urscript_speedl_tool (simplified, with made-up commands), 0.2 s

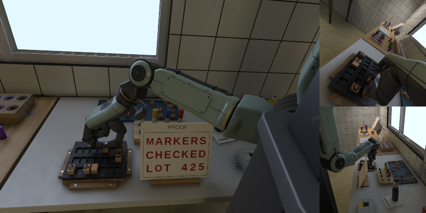R -132 432 432, 4 100 -2, -100 4 -5, 2, tips 22 41 129, 24 70 131, 8 54 76, -13 51 67. Base. Camera 470, 4 54 84, 100 -8 0

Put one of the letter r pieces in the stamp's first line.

speedl(in_tool([0.000, 0.000, 0.000, 0.00, 0.00, 0.00]), a=5)
rq_move(255)
set_thumb([-0.005, -0.028, 0.013])
set_index([-0.006, 0.030, 0.015])
set_middle([0.000, 0.000, 0.000])
set_ring([0.000, 0.000, 0.000])
set_base([0.000, 0.000, 0.00])
